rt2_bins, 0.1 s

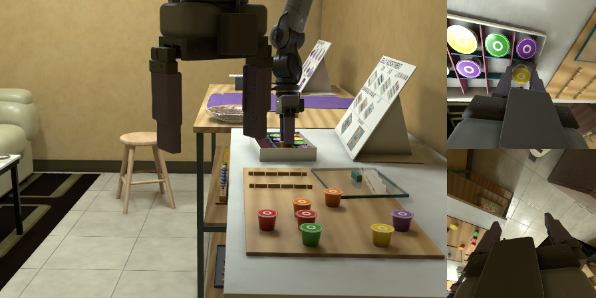R 578 -213 278, 0 0 -100, 0 -100 0, 94. L -66 504 55, 17 -11 -98, 83 -52 20, 39. Base. Camera 1000 -517 389, -78 58 -24, 60 80 1

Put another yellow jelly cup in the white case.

0 128 128 128 128 128 128 0 128 129 126 128 128 128 153 128 128 128
